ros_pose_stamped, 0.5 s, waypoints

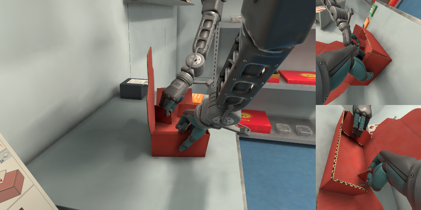R 91 -95 898, 35 0 -94, 48 86 18, 0, tips 15 38 105, 19 51 109, 7 45 62, -10 43 55. L 50 105 898, 48 -11 -87, 2 99 -11, 28, tips 16 -29 123, 23 -74 125, 6 -71 125, -10 -42 58. Base. Camera 106 733 1254, 2 -94 -35, -100 -2 0
right_pose: {position: {x: 0.0907, y: -0.0946, z: 0.8983}, orientation: {x: 0.261, y: 0.949, z: 0.049, w: 0.171}}
right_gripper: {position: 0.0000}
right_thumb: {thumb_x: 0.0146, thumb_y: 0.0380, thumb_z: 0.1047}
right_index: {index_x: 0.0191, index_y: 0.0511, index_z: 0.1090}
right_middle: {middle_x: 0.0067, middle_y: 0.0446, middle_z: 0.0625}
right_ring: {ring_x: -0.0100, ring_y: 0.0434, ring_z: 0.0553}
left_pose: {position: {x: 0.0497, y: 0.1048, z: 0.8985}, orientation: {x: -0.005, y: 0.967, z: -0.057, w: 0.246}}
left_gripper: {position: 0.0280}
left_thumb: {thumb_x: 0.0158, thumb_y: -0.0295, thumb_z: 0.1234}
left_index: {index_x: 0.0231, index_y: -0.0740, index_z: 0.1252}
left_middle: {middle_x: 0.0062, middle_y: -0.0709, middle_z: 0.1245}
left_ring: {ring_x: -0.0103, ring_y: -0.0423, ring_z: 0.0579}
base: {forward: 0.0000, left: 0.0000, turn_left: 0.000}

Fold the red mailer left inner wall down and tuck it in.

right_pose: {position: {x: 0.0913, y: -0.0953, z: 0.9032}, orientation: {x: 0.259, y: 0.949, z: 0.050, w: 0.170}}
right_thumb: {thumb_x: 0.0144, thumb_y: 0.0337, thumb_z: 0.1050}
right_index: {index_x: 0.0180, index_y: 0.0550, index_z: 0.1101}
right_ring: {ring_x: -0.0100, ring_y: 0.0434, ring_z: 0.0552}
left_pose: {position: {x: 0.0502, y: 0.1034, z: 0.8978}, orientation: {x: -0.004, y: 0.967, z: -0.057, w: 0.246}}
left_gripper: {position: 0.0119}
left_thumb: {thumb_x: 0.0188, thumb_y: -0.0638, thumb_z: 0.1073}
left_index: {index_x: 0.0223, index_y: -0.0580, index_z: 0.1212}
left_middle: {middle_x: 0.0053, middle_y: -0.0560, middle_z: 0.1187}
left_ring: {ring_x: -0.0103, ring_y: -0.0423, ring_z: 0.0569}
